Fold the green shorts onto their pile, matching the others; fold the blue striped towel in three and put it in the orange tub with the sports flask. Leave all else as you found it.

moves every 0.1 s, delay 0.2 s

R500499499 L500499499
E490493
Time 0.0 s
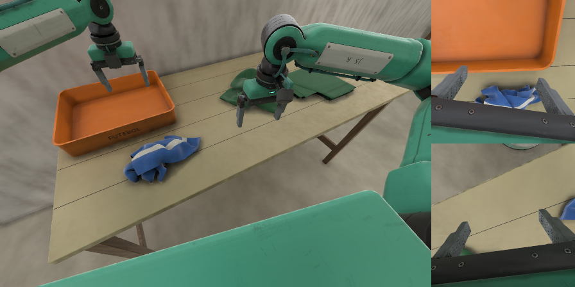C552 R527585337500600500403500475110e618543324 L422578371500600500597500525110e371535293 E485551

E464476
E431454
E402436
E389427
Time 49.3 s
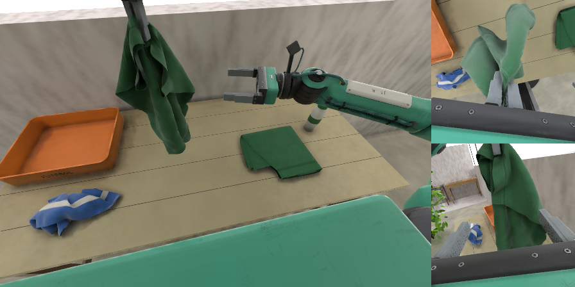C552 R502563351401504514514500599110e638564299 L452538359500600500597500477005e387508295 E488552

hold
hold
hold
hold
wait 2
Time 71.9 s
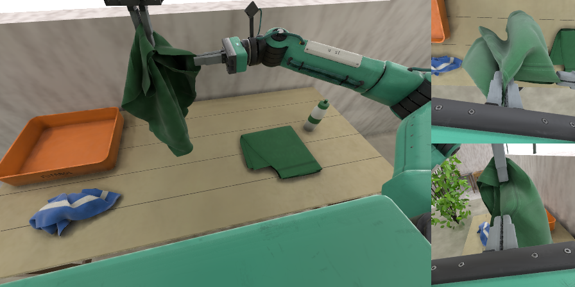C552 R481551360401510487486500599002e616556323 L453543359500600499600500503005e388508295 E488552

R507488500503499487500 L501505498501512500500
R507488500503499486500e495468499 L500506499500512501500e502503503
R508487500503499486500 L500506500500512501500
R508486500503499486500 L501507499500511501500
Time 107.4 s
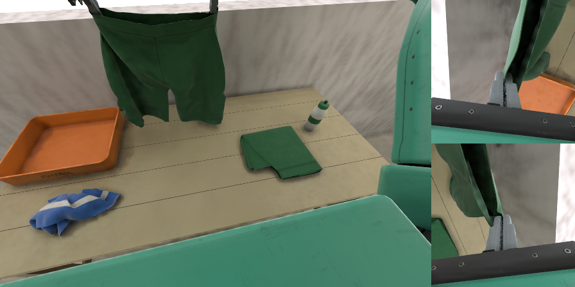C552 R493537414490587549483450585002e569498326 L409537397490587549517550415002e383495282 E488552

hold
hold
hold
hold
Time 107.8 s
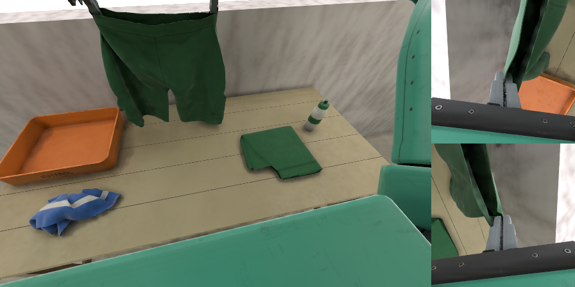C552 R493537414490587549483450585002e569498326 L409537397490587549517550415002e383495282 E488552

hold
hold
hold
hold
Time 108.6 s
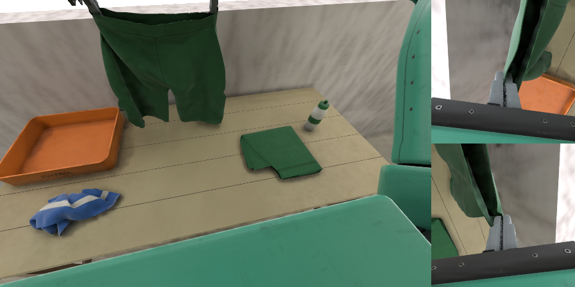C552 R493537414490587549483450585002e569498326 L409537397490587549517550415002e383495282 E488552

hold
hold
hold
hold
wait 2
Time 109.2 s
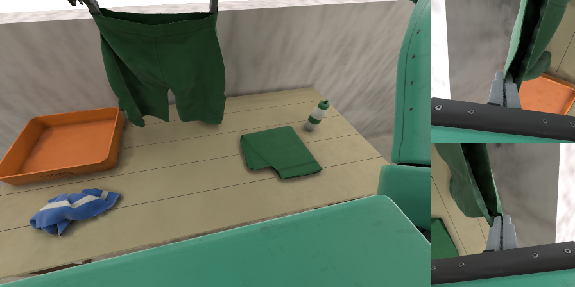C552 R493537414490587549483450585002e569498326 L409537397490587549517550415002e383495282 E488552

hold
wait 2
R497497516502500500500 L496498516502500501500
R494496534505500500500 L491497533504500501500
R491497547506500500500 L488498546506500502500
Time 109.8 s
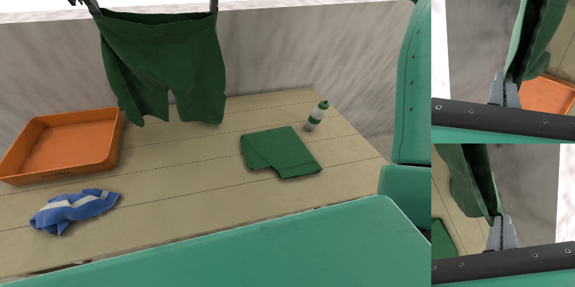C552 R493537415490587549483450585002e569498326 L409537398490586549517550415002e383495282 E488552

R490497550507499501500 L487497550507499502500
R492496542508500501500 L489496542508499502500
R496495530509500501500 L491495530508500502500
R498495515508500501500 L495495515508500502500
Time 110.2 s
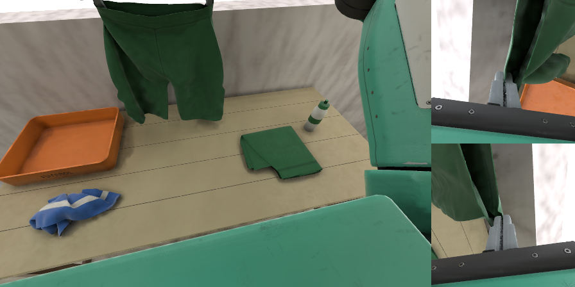C552 R489536436488582556483443580002e553507332 L404536419488582556517557420002e394504295 E488552

R500499504506500501500 L498498503506500502500
R503511491e511498499 L501510490
R506522480 L504522480500500500500
R508532471499500499500 L506531471
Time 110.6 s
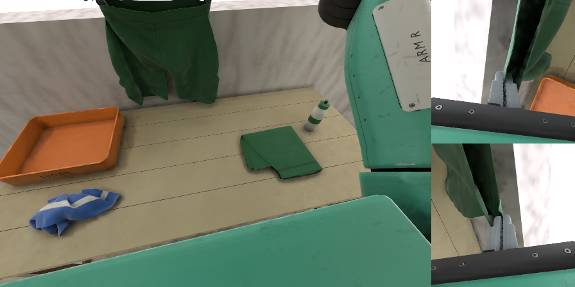C552 R488537440487577562484436575002e553508333 L403537423487577562515564424002e393506296 E488552

R509536466498500499500 L507534466498500500500e474500484
R509535466497500499500 L507534466497500500500e477503487
R508532468497500500500 L506531468497500499500
R508530470496500499500 L506529469497500499500
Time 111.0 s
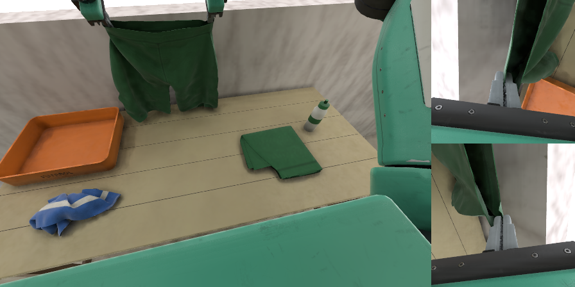C552 R490550430488578562484437576002e563505331 L405550412487578561515562423002e384504290 E488552

R508529470496500499500 L506528469497500499500e481511492
R508528469497501499500 L506528469497500499500e481513493
R507528469497501499500 L506528469497500500500
R508527469497500499500 L506527469497500500500
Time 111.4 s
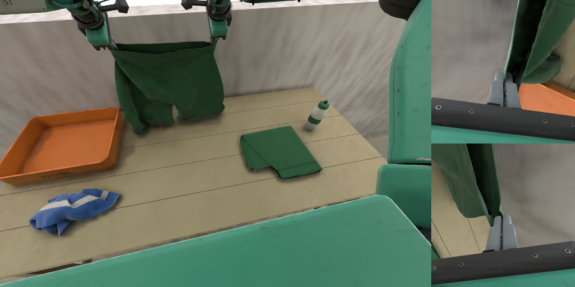C552 R493564416488581558483441579002e574504329 L408564399488581557516559421002e374506283 E488552

R509528469496500499500e513508501 L507526468496500500500e486511494
R508527469496500499500e515514504 L507527468496500499500e483517495
R507528469497500499500 L506528468497500499500
R508528469497500499500 L506527469497500499500
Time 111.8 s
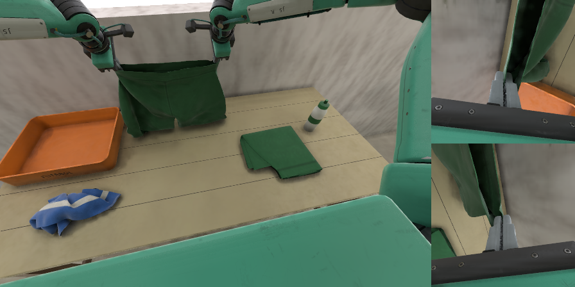C552 R495574406489583554483445581002e578505328 L410574388488583554516555418002e369507281 E488552

R508527468497500499500 L506527468496500500500e489514497
R508527469496500499500 L506527469496500500500e486521498
R507528469496500499500e508514505 L506528469497500500500e487520498
R507528470497501499500e510521507 L505528470497499499500e487523498
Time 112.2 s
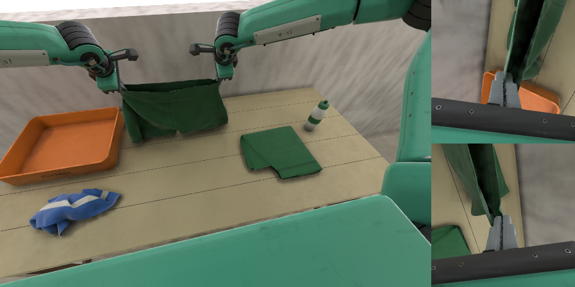C552 R498586393489585551482448583002e584508329 L413586376489586550517551416002e363512278 E488552

R508529470497501499500 L506528470497499499500e488523498
R508528471497500499500 L506528470496500500500
R507527471497500499500 L506527470497500500500e490521498
R508528470496500499500 L506528469497500500500e489526498
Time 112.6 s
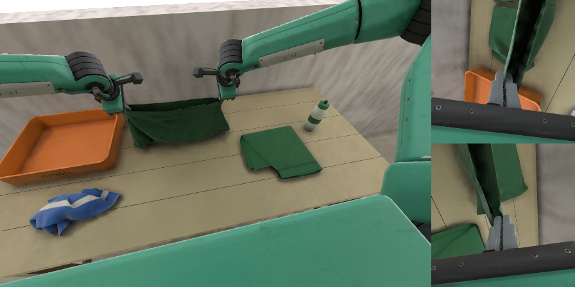C552 R501599381490588547482452586002e588514330 L415599364490588547518548414002e357522276 E488552

R508529470496500499500 L505528470497500499500e491524498
R507528471497500499500e506524507 L505527471496500499500e491525497
R507528471497500498500e507529508 L505528470496500500500e492526498
R508528471497500499500e503524507 L506529470497500500500e495523498
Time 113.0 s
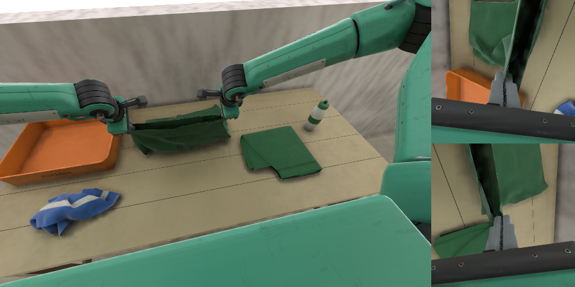C552 R503611370491590543481456588002e590518331 L418611352491590543518544412002e353530274 E488552

R508528471497500499500e500516505 L506528470497500500500e493531497
R508528470497500499500e498515505 L506528469497500500500e490546493
R507528470497501499500e497517506 L505528470497500500500e489555489
R507528470e499523506 L504528471e491556486
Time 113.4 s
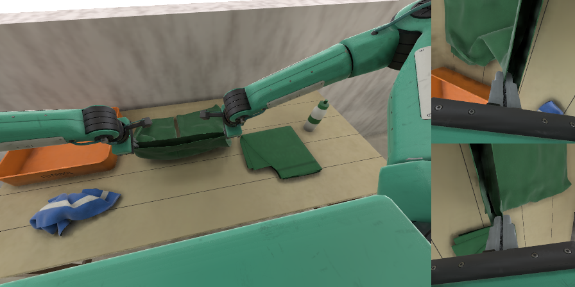C552 R506623358492592539481460590002e592528334 L420623340492592539518540410002e349541273 E488552

R507529471499500499500e503534505 L504528471499499500500e495556483
R508529472499500499500e503534505 L505528471e496552482
R508528472 L505528471e499547481
R508527471 L505528470499500501500e500543480
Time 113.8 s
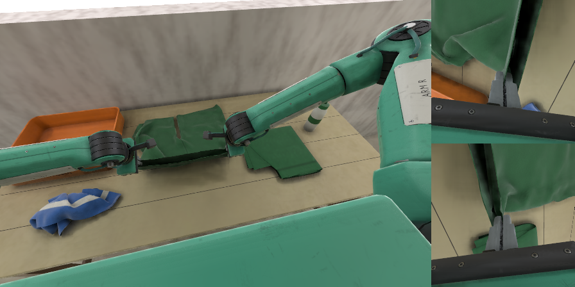C552 R508635346492593537481462591002e593537336 L422635328492593537519537409002e345564267 E488552

R508527470499500499500 L505527470e501540479
R508527469e498530502 L505526469499500500500e502537477
R508526469499500499500e504540499 L505525468499500500500e502534475
R508524468e503538498 L506524467e503531475
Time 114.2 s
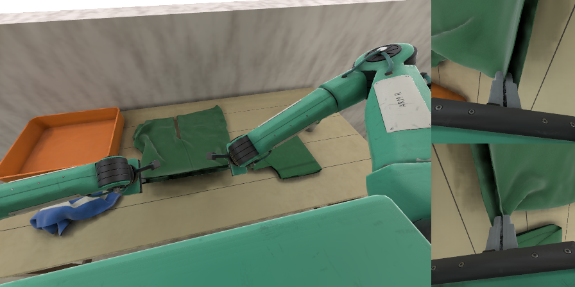C552 R511647334492593536481463591002e592548338 L425647316492593536519537409002e345583259 E488552

R509522468499500499500 L506522467499500501500e504528476
R507517473 L505517472498500501500e504523480
R505512481499500499500 L503511480e503515486
R504506490 L501505489
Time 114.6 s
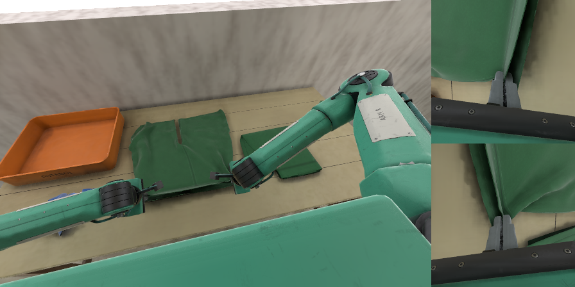C552 R514657320492593535480464591002e592565337 L428657302493594535519535408002e347598246 E488552

L500502496
hold
hold
hold
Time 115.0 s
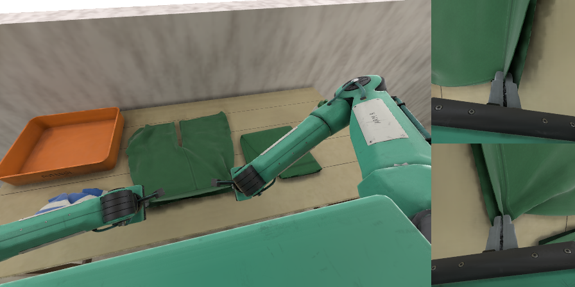C552 R514659318492594534480465591002e592567337 L428659300493594534519535408002e347600244 E488552

R502501498499501499510 L500499498499499500510
R501501497
R501500497 L501499497499500500500
R500499497499500499507 L502499497499500500517
R499499496498500499500 L503498496499500500500
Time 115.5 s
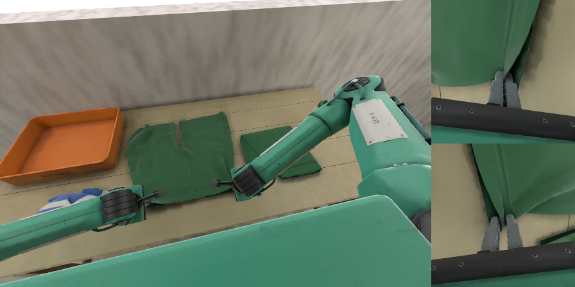C552 R514659317493594534481466592012e592567337 L428659299493594533519534408012e347600244 E488552

R499499496499500499503 L503498497499500500503
R499499497 L502499497
R500499497499501500500 L502499498499500499500
hold
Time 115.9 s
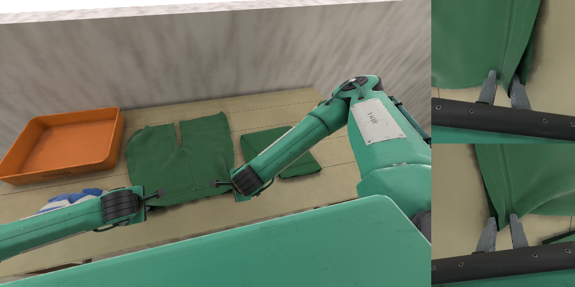C552 R514659316494594532481467592022e590567338 L429659299493594532520533408022e347600245 E488552

R500499499500500500500
R500499499
hold
hold
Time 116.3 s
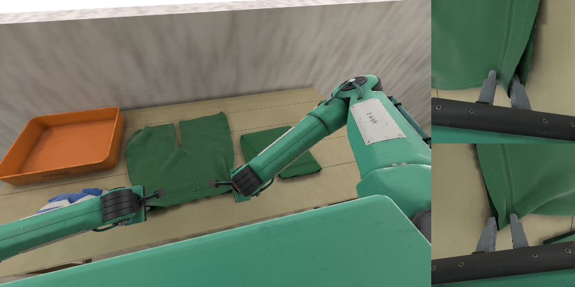C552 R514659316495595532481468593022e590567338 L429659298494595531520532407022e347600245 E488552

R502496494498500500500 L502496494498501500500e501504497
R503492489496500500500 L503492488496501500500e502506495
R502487487495500500500 L503488486495501500500e502506496
R502484489494499499500 L503485488494502500500e501501501
R502482492493499498500 L503483492493503499500
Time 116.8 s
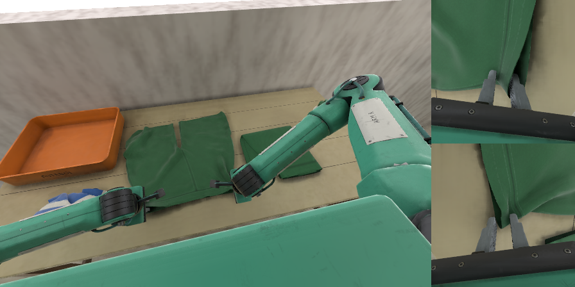C552 R514657313495596528481472594022e592565337 L430656295494596528519529406022e348602243 E488552

R501481496494499498500 L502482496493503499500
R500480498494499499500 L501481498494502499500
R500479499494498499500 L501479499494502499500
R501478499494498499500 L500477498494503500500
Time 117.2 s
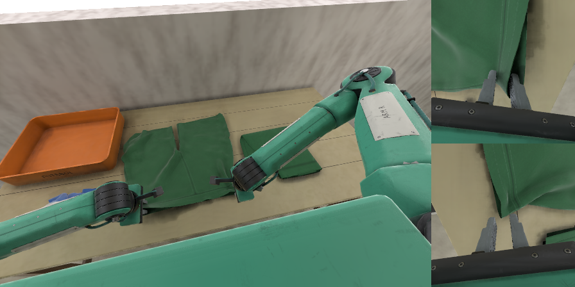C552 R515649310496598519479481596022e593558337 L431650293496598519515519403022e348600246 E488552

R501478499494499499500e504478498 L500477499494503500500e500495508
R500482499496499499500e502482499 L501481500496502499500e499492510
R500486500497499499500 L501487500497501499500
L500493500
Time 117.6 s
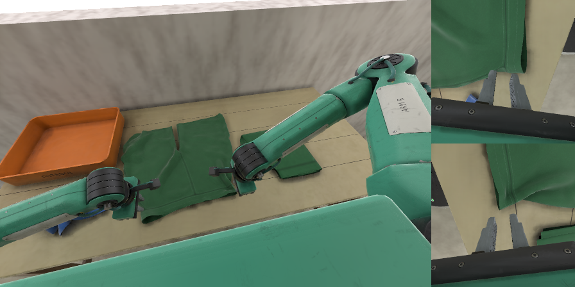C552 R515642310497599511477489597022e595552336 L431642293497599512512512401022e348598249 E488552

R501497500
hold
hold
hold
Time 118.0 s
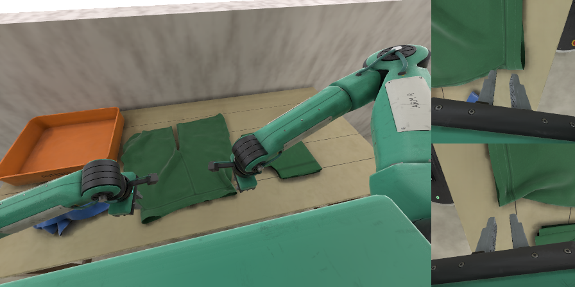C552 R515638310498600508476491597022e596548336 L431638293498600509511509401022e347596251 E488552

hold
hold
R500500500 L500500500
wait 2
L501499499
hold
R502497499500499500500 L500496502499502500500
R504494500500496499500 L498490507499506501500
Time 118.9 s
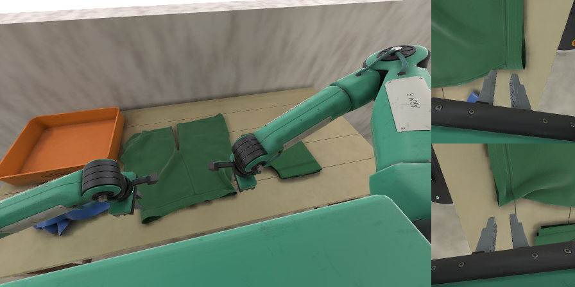C552 R515638311498600508476491597022e596548336 L431638293498600509511509401022e347596251 E488552

R507490502499492499500 L496483514499511501500
R509488503499488499500 L495478519499514500500
R510486503499487500500 L494476522499516500500
R510486503499487500500 L493476523499517500500
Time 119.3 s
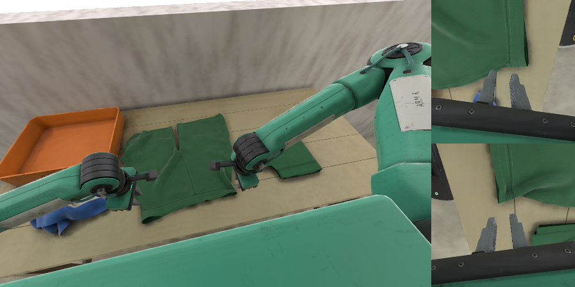C552 R517635311498600507468493595022e600545334 L429633298498600508500508400022e347592255 E488552

R509486503499487499500 L492478524498517501500
R509487502499487499500 L492480524498517501500
R509488502499487499500e511488491 L491481525499517501500
R509489502498487499500e510488491 L491483526499516500500
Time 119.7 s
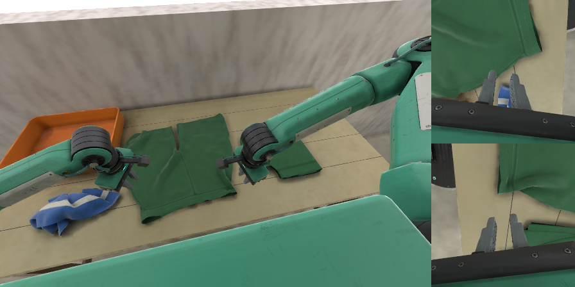C552 R520630313498600506452494588022e604541331 L427625306499600506479505402022e347588259 E488552

R508489503499487499500 L491484527499516500500
R507489503499487499500 L491486527499517500500
R507490502499487499500 L491488527499517501500
R507491502499487499500 L490491528498517501500e505487515
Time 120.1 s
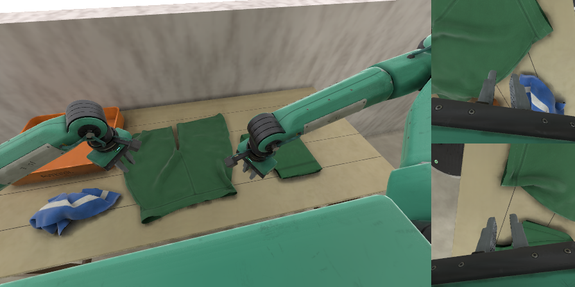C552 R524625314498600503436496577022e610536327 L423617318500600503455503411022e348583264 E488552

R506492502499487499500 L490493529498517501500e502480514
R506492502499487499500 L490495529499517500500e503482513
R505493502499486499509 L489497529500516501509
R505494502499485499500 L489499530502516502500
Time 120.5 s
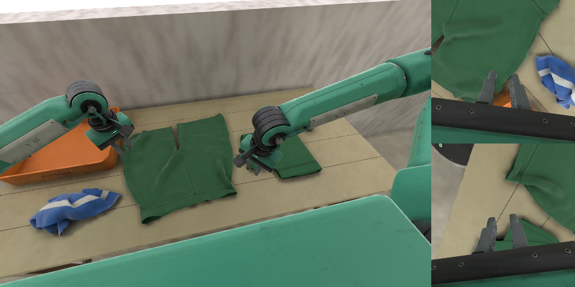C552 R527621315500600501421499561022e614534323 L418613332500600500432500427022e350576271 E488552

R505494502500484500512 L488499532503517502510
R504494502500484500500 L488500533504517502500
R504494501500484500509 L488501533504516502509
R504495502500484500500e504496496 L487502535504516502500
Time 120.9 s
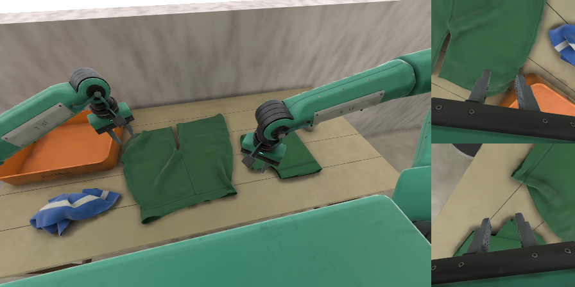C552 R529619317500600500409500542040e616533321 L413613345498600502416499446040e353574276 E488552

R504495502500483500509 L486502536504516502509
R504495501500483500500 L486503536504516503500
R503496501500484500509 L486505537504517503509
R503496502500484500500 L486506538504517502500
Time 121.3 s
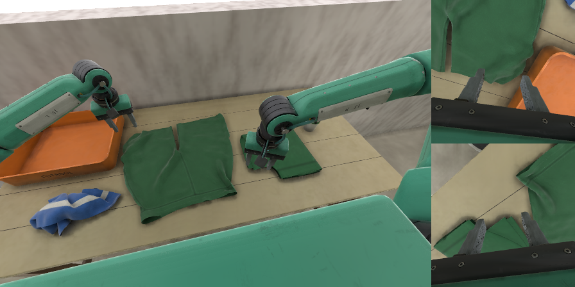C552 R530617318500600500402500522058e618532319 L408614359497600507407499465058e355573280 E488552

R503497502500484500509 L486508538504516502509
R502497501500483500500 L485509539504516502500
R502498500500485500504e500498499 L488509535504515502504
R501498500500489500500 L491507527503511502500
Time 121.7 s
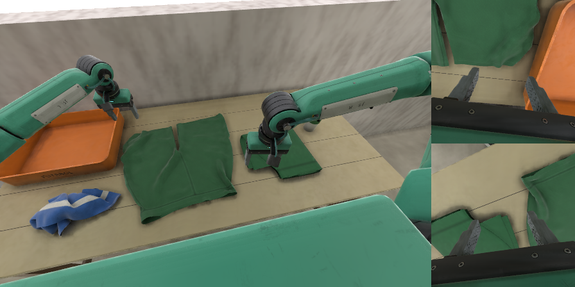C552 R531616319500600500400500497076e620532318 L402617375496599512401497488076e360573286 E488552

R500499499501494500500 L494505516502506501500
R500499499
L499500500501501500500
R500499499500500500500
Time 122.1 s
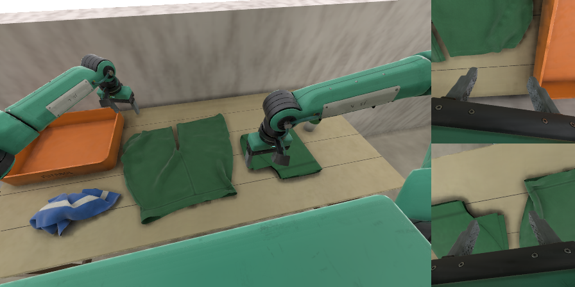C552 R532615319500600500402500481080e620532317 L398620387496599516400495505080e365573291 E488552

hold
hold
R497500512 L508499493499499500500
R494500526 L517498487499498500500
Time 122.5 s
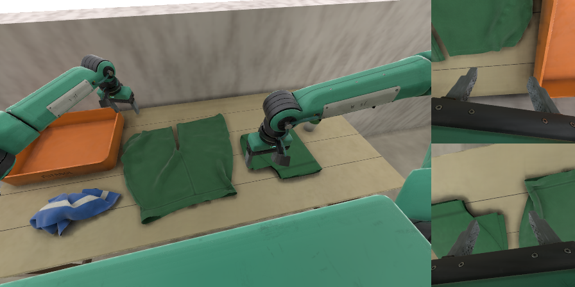C552 R532615319500600500402500480080e620532317 L398621388496599517400495506080e365573291 E488552

R491500538 L526499481498497499500
R489501545e483498513 L530499478497497499500
R488501548e479498515 L533499476497497499500
R488502548e480499515 L533499476497497499500
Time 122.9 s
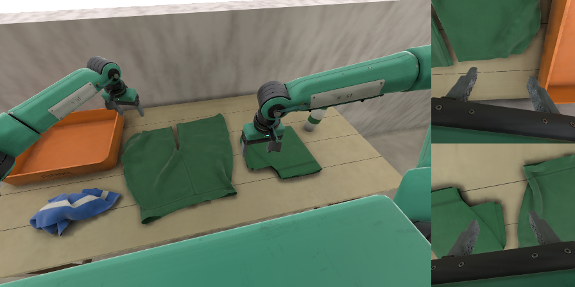C552 R529616331500600500402500480080e618532319 L406620382496599514400496502080e365573291 E488552

R488502546 L533499476496496499500
R488503544 L534499476496496498500
R489503543 L535499476497497498500
R490504541 L534499476497497499500
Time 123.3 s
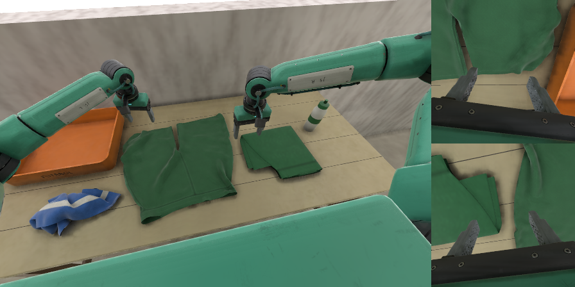C552 R523617354500600500402500480080e607532327 L422620371497600509400498497080e367575291 E488552

R490503538e479504513 L534499476496497499500
R490504536e477504513 L534499476496497499500
R490504534e478506512 L535499476497497498500
R491504532e479507511 L535499477497496499500
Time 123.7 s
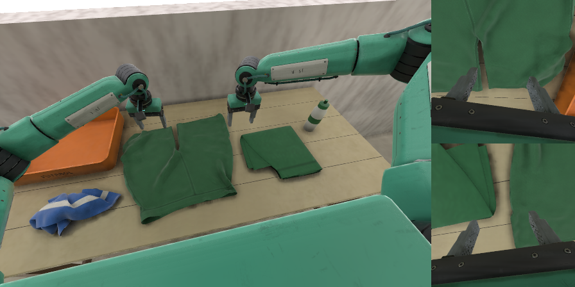C552 R520619369500600500402500480080e601534331 L434620362498600505400499493080e369577293 E488552

R492504530500499501500 L535499477497496499500
R492504528 L535500477498497499497
R493506526 L536501477499497499500
R492505525501500500497 L536502477500497500500
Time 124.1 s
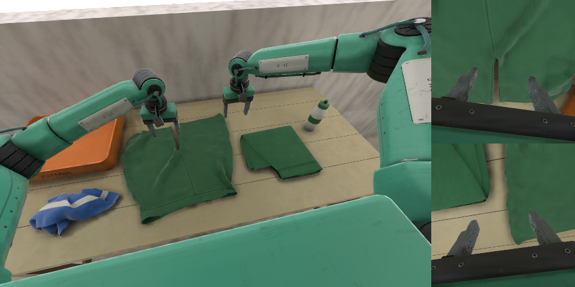C552 R516621384500600499402499479080e591537336 L451620351500600501401500487077e376580297 E488552

R492506524 L536504477500497500500
R492507524501499500497 L536506478
R492508523 L536507478499497500500
R493508523 L536508477500497500497
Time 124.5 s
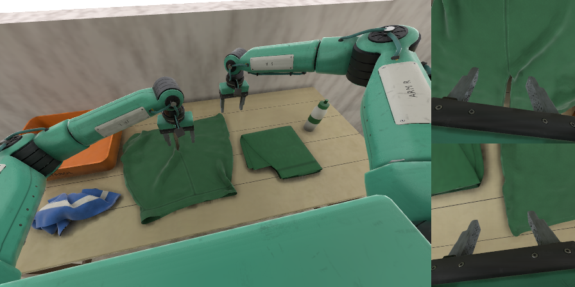C552 R513624394499600499402499479075e585540339 L464622343500600501401500483077e382583300 E488552

R493509522 L536509477500497499500e523506509
R493509520501499500500 L537510477500497499500e522495512
R493510519 L537511478500497500500e524494513
R494511518501499500496 L537512478500497500500
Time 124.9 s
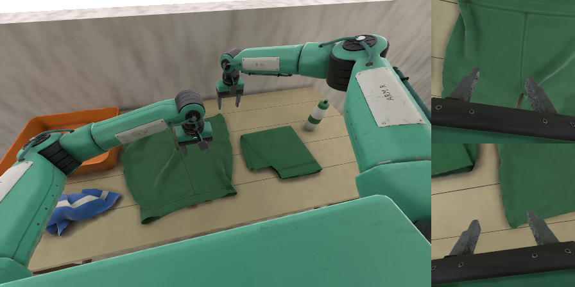C552 R510629405499600499402499478075e574547342 L482627333500600500402500478074e394585306 E488552

R494511516 L537513478500497499500
R493511515 L537514478500497499496
R494511513 L537514477500497500500
R494511511 L537514478500498500500
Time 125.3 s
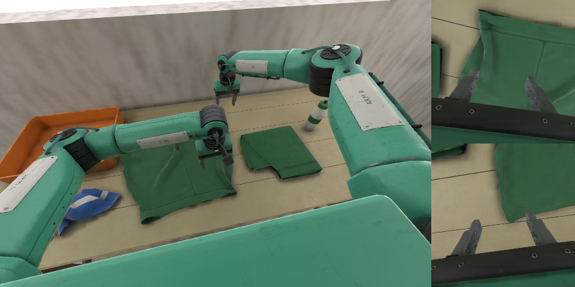C552 R507634413499600499403499477071e565553344 L498633324500600500403500474070e406588309 E488552

R496509507501499500500 L530511482500498500500
R497506504 L520507488
R498503501 L509503493
L502500497500500499500
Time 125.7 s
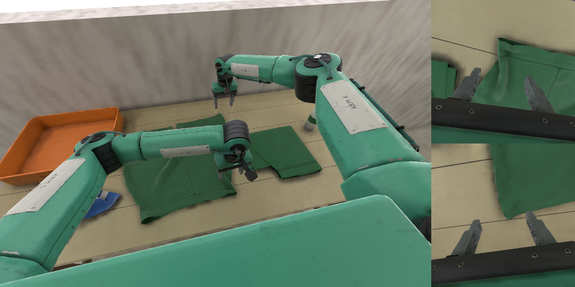C552 R505638417499600500403499476071e559557344 L510638317499600500404499471070e418592310 E488552

L499499499
hold
hold
hold
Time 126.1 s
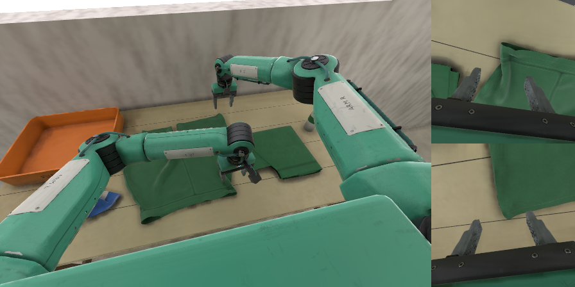C552 R505638417499600500403499476071e559557344 L511638316500600500404500471070e419593310 E488552

R499497498 L499499498
hold
hold
L499499499
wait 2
R498505499500500499496 L498505497500500500497
R497511499500500499492 L497512495500500500493
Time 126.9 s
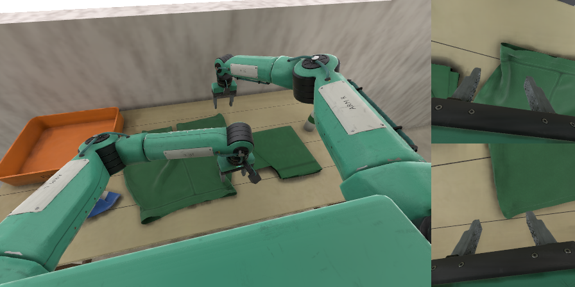C552 R505638417499600500403499476071e559557344 L511638316500600500404500471070e418593310 E488552

R497518499 L497519493
R497522499500500500496 L497522493500500500497
R498524499 L498524495
R499524499 L498524497
